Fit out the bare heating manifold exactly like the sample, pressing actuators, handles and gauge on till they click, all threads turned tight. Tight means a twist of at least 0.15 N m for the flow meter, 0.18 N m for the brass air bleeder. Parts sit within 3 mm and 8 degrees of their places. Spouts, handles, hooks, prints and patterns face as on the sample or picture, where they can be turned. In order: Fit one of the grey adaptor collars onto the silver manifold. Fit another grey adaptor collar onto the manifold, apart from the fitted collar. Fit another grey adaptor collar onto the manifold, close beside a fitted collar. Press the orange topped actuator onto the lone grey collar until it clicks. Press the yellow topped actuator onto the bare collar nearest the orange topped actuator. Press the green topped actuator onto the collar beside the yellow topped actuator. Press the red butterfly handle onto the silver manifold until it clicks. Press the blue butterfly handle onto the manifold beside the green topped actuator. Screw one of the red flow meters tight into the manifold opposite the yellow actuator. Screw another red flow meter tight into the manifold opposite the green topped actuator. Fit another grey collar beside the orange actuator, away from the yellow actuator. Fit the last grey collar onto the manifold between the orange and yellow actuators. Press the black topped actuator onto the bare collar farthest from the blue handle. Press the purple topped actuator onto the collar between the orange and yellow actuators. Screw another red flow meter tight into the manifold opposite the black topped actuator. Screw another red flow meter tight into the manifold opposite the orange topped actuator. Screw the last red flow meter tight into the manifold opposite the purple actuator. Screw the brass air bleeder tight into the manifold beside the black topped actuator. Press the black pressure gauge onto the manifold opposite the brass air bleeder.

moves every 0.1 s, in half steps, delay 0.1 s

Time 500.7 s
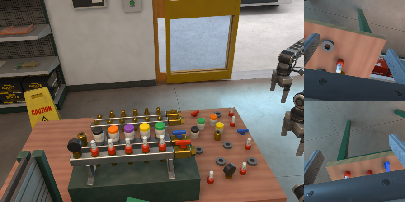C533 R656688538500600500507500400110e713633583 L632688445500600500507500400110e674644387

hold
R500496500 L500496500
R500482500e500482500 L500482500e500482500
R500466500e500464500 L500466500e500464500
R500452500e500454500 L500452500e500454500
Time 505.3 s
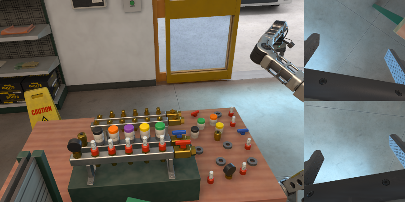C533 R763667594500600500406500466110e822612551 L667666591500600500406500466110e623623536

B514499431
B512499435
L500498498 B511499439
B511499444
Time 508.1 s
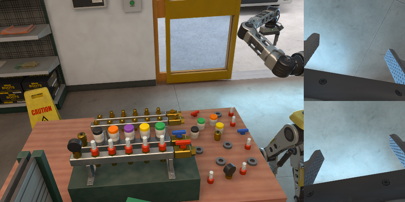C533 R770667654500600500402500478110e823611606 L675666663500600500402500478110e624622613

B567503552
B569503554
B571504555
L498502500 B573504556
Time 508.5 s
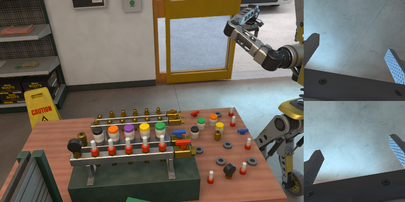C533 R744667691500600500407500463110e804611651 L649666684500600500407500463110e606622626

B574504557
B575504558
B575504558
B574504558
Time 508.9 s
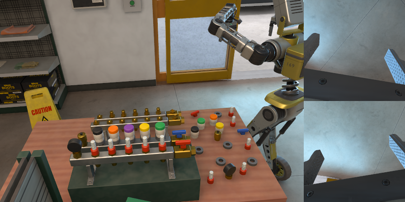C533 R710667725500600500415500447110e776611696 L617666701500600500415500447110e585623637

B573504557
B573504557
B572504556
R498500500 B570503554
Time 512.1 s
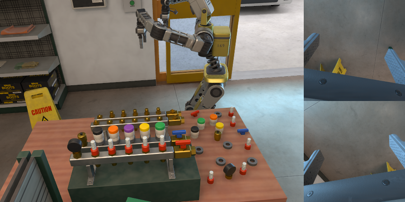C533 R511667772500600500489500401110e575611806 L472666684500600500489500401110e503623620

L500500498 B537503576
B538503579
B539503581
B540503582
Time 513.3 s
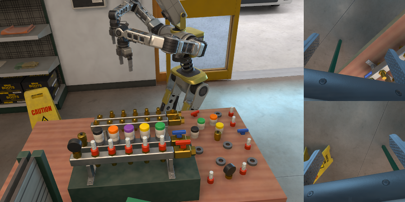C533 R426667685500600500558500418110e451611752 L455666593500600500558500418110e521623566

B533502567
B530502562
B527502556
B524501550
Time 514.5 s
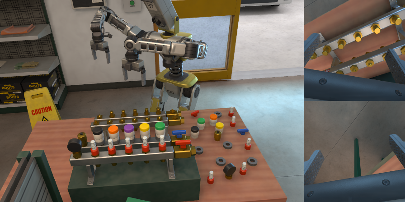C533 R412667629500600500582500442110e413611701 L469666552500600500582500442110e540623548

hold
hold
L500500500
L505496505496494502500
L509492511490488503500
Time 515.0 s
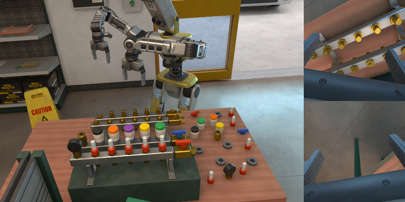C533 R412667629500600500581500442110e413611702 L469666553500600500582500443110e541622548

L514486516485480506500
L519482522481476508500
L521480524479474509500
L521480524477472509500
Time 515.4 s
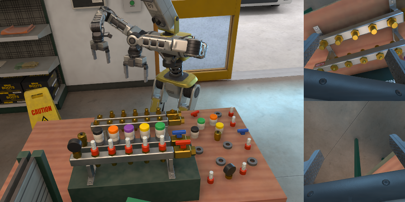C533 R412667629500600500581500442110e413611702 L472663557496599487590498456110e545617549

L521480524477472509500
L521480524479472509500
L521480524481472508500
L521480524481474506500
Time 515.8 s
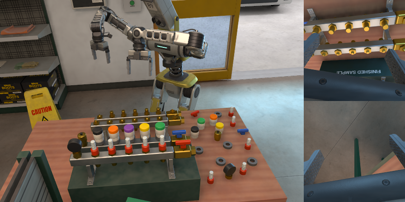C533 R412667629500600500581500442110e413611702 L477659562494595469597498476110e547610553

L516484518483478506500
L512488513487484506500
L507494507
hold
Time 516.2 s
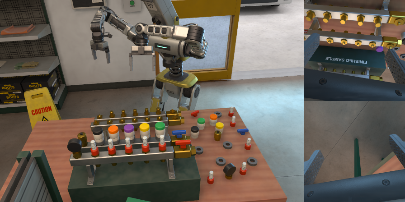C533 R412667629500600500581500442110e413611702 L480656565495590458600501490110e547606556

hold
hold
R491500511500508500500 L515500490502500500500
R480502522500516500500 L531502476504500500460
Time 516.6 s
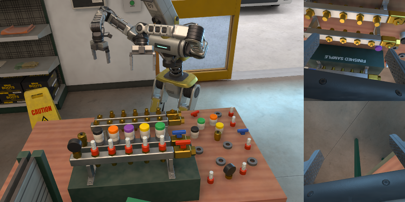C533 R411667630500600500580500440110e413612702 L481656565496591458600500490110e548606555

R472504534500526500500 L554516461506500499460e564516476
R462504541500534500500 L571530449508502497473e583526472
R459504547500538500500 L580538446508502497500
R459504547500538500500 L583542448510502499500
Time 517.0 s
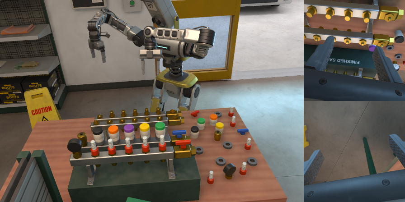C533 R403668639500600500564499423110e412619710 L495661555496593463599500489065e565612550

R459504547502536500500 L583546452510502499500
R457504547502536502500 L585548456510502499500
R457504547502536502500 L586548460510502497500
R461504545500536500500e505534524 L589548465510502497500
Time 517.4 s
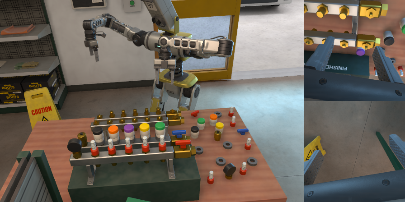C533 R394669649500600500541500409110e412630717 L514671546496595470599500487065e587625548

R468504536500530500500e511510521 L592548473510502497500
R477502527502522502500e512494515 L594550481512502499500
R488500516e509490509 L593550489512502499500
R495500507500504500500 L594550495512502497500
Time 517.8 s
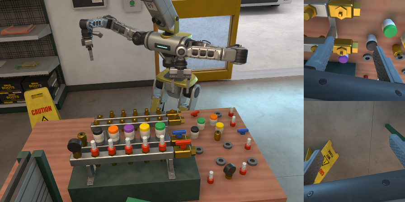C533 R389669654500600500525500403110e414631720 L534682542496598479599501486065e608638555

L595548503510502497500
L596550511510502497500
L595550519510502497500
L593550523510502497500
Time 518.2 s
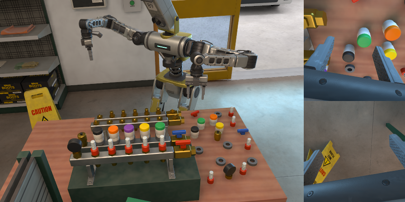C533 R389669655500600500525500403110e414631720 L555693544497599486599500484065e624651571

L592552526512502497500e551562595
L590554528512502497500e542560600
L584558530510502499500e532544603
L580564531510502497500e526526598
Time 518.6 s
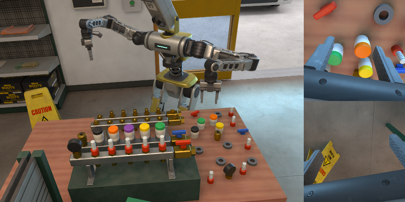C533 R389669655500600500525500403110e414631720 L574705550498600494598501482065e633663593

L566566527508502497500e515518581
L551564520506502497500e507512560
L530552513
L513536505504500500500
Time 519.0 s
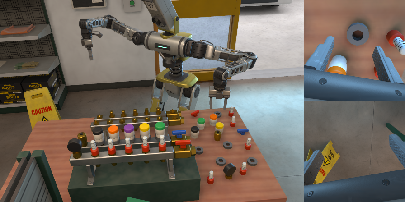C533 R389669655500600500525500403110e414631720 L585718555500600499598500481065e636666607

L504518502
hold
hold
hold
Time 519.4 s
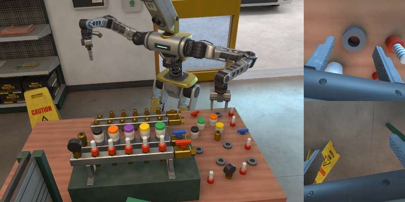C533 R389669655500600500525500403110e414631720 L586720555500600500598500481065e636665607

L498512498
L498526498
L500532498
L500530498e500504498
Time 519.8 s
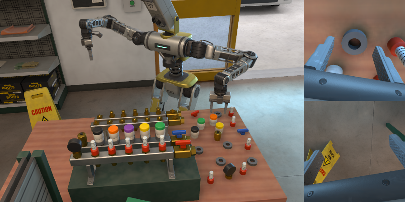C533 R389669655500600500525500403110e414631720 L585725555500600500598500481065e636665606

L498522500e498508498
L498510500498500498460
R500500500 L500504500498500500460
L500502500500500500460
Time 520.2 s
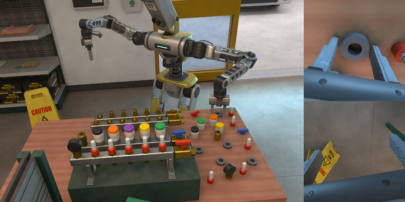C533 R389669655500600500525500403110e414631720 L585728555500600499598500481042e635666606

L502502500500500500490
L500502500500500500490
L500502500500500500490
hold
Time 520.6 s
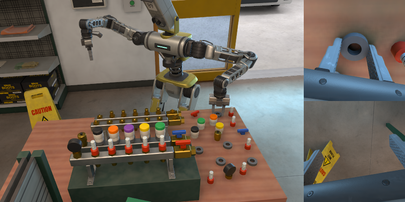C533 R389669655500600500525500403110e414631720 L585728555500600500598500481042e636665606

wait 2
L498482500
L492458499
L471434497e497498474
L449422494e492498445
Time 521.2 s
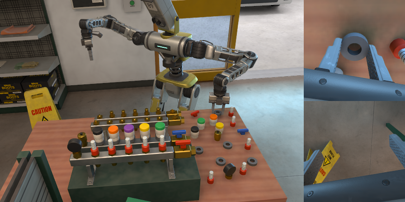C533 R389669655500600500525500403110e414631720 L584722555500600500598500481042e635665604

L424428491
L408442491
L398458490
L394468488
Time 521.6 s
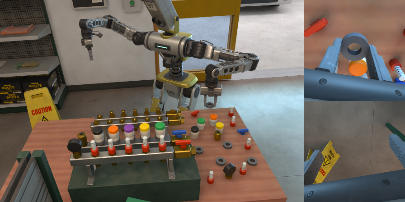C533 R389669655500600500525500403110e414631720 L567708553501600499598499481042e629658581

L392476486
L388480487
L388482487
L390482487e396436424
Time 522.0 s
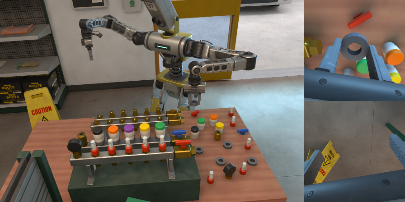C533 R389669655500600500525500403110e414631720 L543702550501600500598499481042e611643558

L390480487
L388480487
L388482487
L390482487
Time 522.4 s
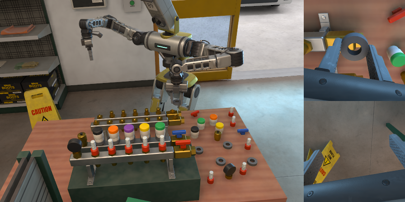C533 R389669655500600500525500403110e414631720 L519698547501600500598499481042e587633546

L389482485e389476481
L390482487e392476490
L390480487
L390480487
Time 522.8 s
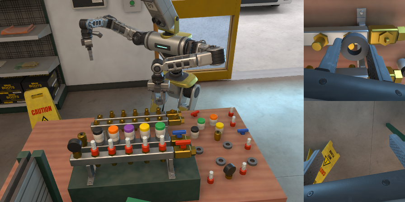C533 R389669655500600500525500403110e414631720 L495694544501600500598499481042e563628543

L390484487
L390486487
L390494487
L392502486
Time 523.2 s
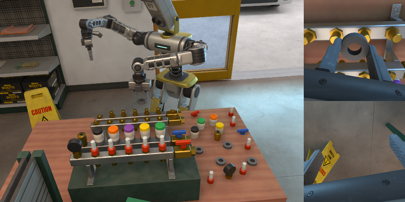C533 R389669655500600500525500403110e414631720 L471691541501600500598499481042e540630546

L404520487
L422534489498502502500
L453538491
L481534494
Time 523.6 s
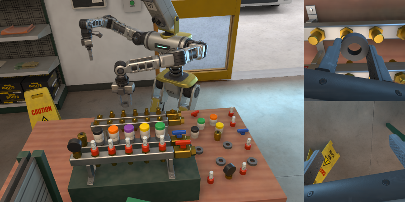C533 R389669655500600500525500403110e414631720 L452696539500600500598500480042e522636553

L498520496
hold
hold
L500500498
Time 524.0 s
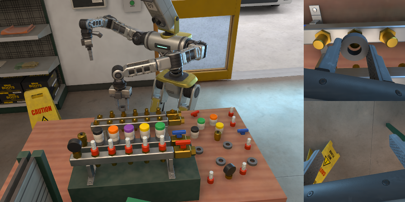C533 R389669655500600500525500403110e414631720 L451699538500600500598500480042e522638553

hold
hold
L502504500
L502510498
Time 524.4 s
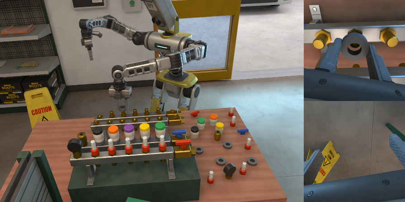C533 R389669655500600500525500403110e414631720 L451699538500600500598500480042e521638553

L502512498
L500512500
L500512500
L500512500
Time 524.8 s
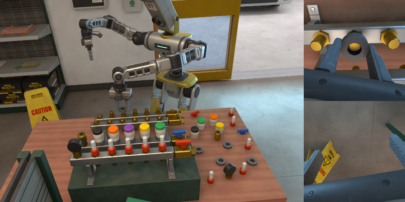C533 R389669655500600500525500403110e414631720 L451702538500600500598500480042e521639553

L500508500
hold
hold
hold
L500508500
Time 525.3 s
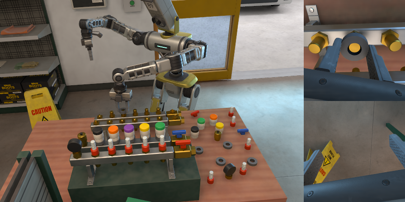C533 R389669655500600500525500403110e414631720 L451703538500600500598500480042e521640553

L500518500
L500520500
L500518500
L500512500
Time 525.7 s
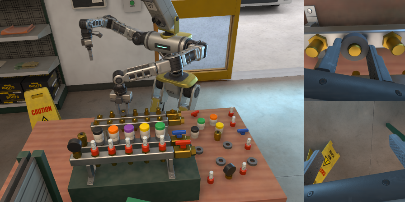C533 R389669655500600500525500403110e414631720 L451707538500600500598500480042e521642553

L500508500500500498511
hold
hold
hold
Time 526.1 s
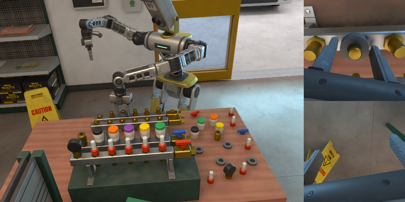C533 R389669655500600500525500403110e414631720 L451708538501600500598499480053e521642553

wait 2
L500478500
L504456498500498500512
L515432490500496502500
L534424480500494500500e533454486
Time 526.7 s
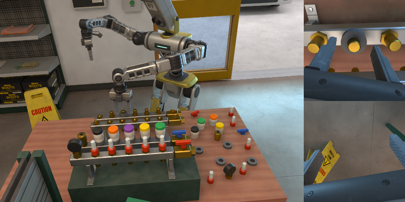C533 R389670655500600500525500403110e414631720 L452699537500600499598500481065e523638552

L560436463500492500500e558456475
L581460450500490500500e577468467
L592484443502488500500e587484466
L596498442502490500500
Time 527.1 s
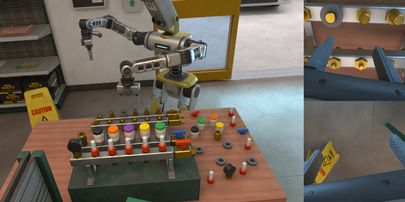C533 R389669655500600500525500403110e414631720 L468690528500600500599500488065e538631546

L596510444500490500500
L596516446500488498500
L599518448500488498500
L599516450500488500500
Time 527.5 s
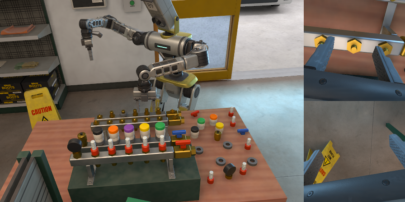C533 R389669655500600500525500403110e414631720 L490692516500600500600500497065e557632542

L599516454500488500500e582506496
L602518456500490498500e577506501
L602518458500490498500e575508505
L602518460500488500500
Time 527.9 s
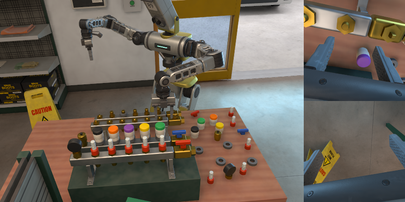C533 R389669655500600500525500403110e414631720 L512696507500600500600500505065e574634542

L602518462500488500500
L604518464500488500500
L605518468500488500500
L605518470500488498500
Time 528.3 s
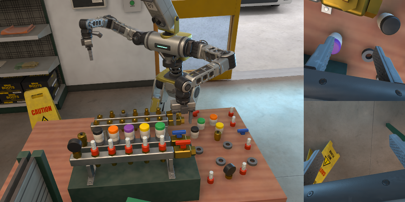C533 R389669655500600500525500403110e414631720 L534700499500600499599500514065e590638545

L606518474502488498500
L608518473500488500500
L608520477500490500500
L606522478500490500500
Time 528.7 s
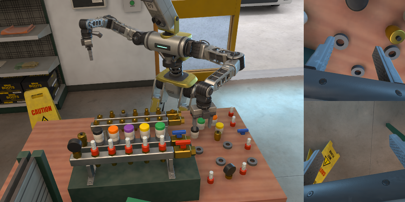C533 R389669655500600500525500403110e414631720 L558704494500600500597500522065e602642551

L604530480500490500500e537512522
L600538480500490498500
L585548484500490498500
L565556488500492500500
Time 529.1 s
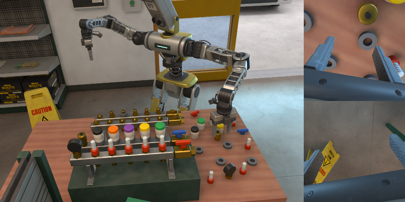C533 R389669655500600500525500403110e414631720 L579712490500600500596500530065e608645555

L539550493500494500500
L518536498
L504518500
L500506500
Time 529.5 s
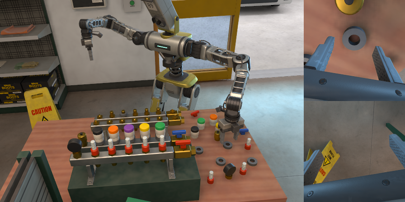C533 R389669655500600500525500403110e414631720 L584720489500600500595500532065e608647555

hold
hold
L498514500
L498526500
L500532500
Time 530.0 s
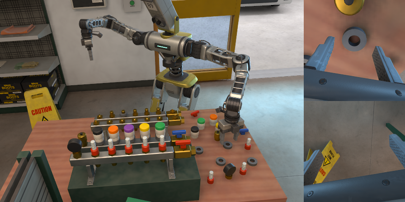C533 R389669655500600500525500403110e414631720 L584722490500600500595500532065e608648554

L500530500
L500522500
L500512500498498500460
L500504500498500500460
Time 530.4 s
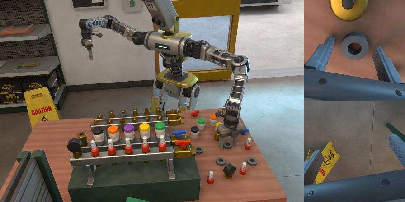C533 R389669655500600500525500403110e414631720 L584728490500600500595500532063e607649554

L500502500500500500460
L500502500500500500490
L500502500500500500490
L500502500500500500490
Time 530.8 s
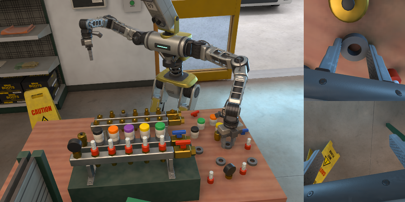C533 R389669655500600500525500403110e414631720 L584728490500600500595500532041e607649554

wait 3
L500482500
L498460502
L491430509
L480412516
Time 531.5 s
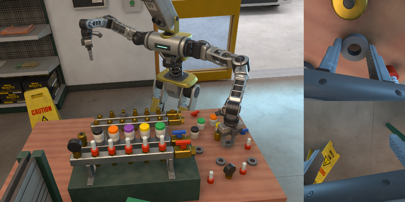C533 R389669655500600500525500403110e414631720 L584722490500600500595500532041e609648556

L465410530
L451420542
L438436554
L427452561
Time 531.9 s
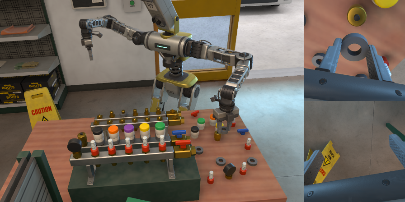C533 R389669655500600500525500403110e414631720 L575704497500600499595500532041e613646559

L421468564e496484500
L415480564e489484491
L413488563e480488484
L410494561e471482479
